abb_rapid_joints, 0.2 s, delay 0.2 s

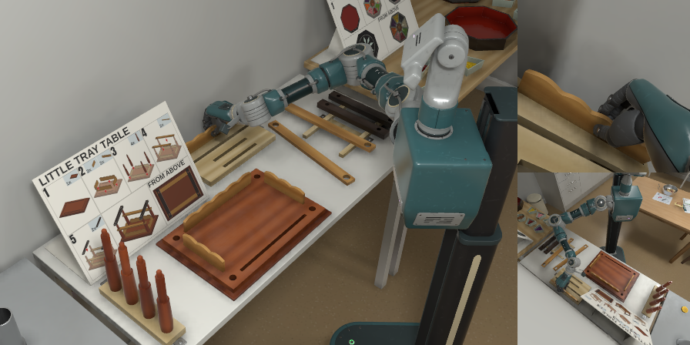R joints 45 73 -63 99 14 -61 89, 576 -470 53, 27 -23 -94, 72 -60 35, 4, tips 15 37 125, 21 56 126, 4 56 126, -10 40 66, -21 39 60. Torso joints 622. Base. Camera 414 1136 1308, 1 -75 -66, -100 -2 1
MoveAbsJ [44.6,72.7,-62.9,99.0,13.9,-61.3,89.2], vmax, fine, tool0;
g_MoveTo 3.8;
Set_thumb [14.7,37.4,125.1];
Set_index [21.1,56.4,126.3];
Set_middle [3.9,56.1,126.2];
Set_ring [-9.8,40.3,66.2];
Set_little [-21.5,39.1,59.8];
Set_torso [622.4];
Set_base [0.0,0.0,0.0];

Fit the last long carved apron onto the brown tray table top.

MoveAbsJ [45.6,73.6,-62.1,100.1,15.5,-62.2,87.7], vmax, fine, tool0;
g_MoveTo 0.0;
Set_thumb [14.1,49.5,121.1];
Set_index [20.9,52.0,125.2];
Set_middle [3.9,48.3,122.5];
Set_ring [-9.8,40.2,66.3];
Set_little [-21.3,39.1,59.8];
Set_base [-0.1,0.0,0.0];
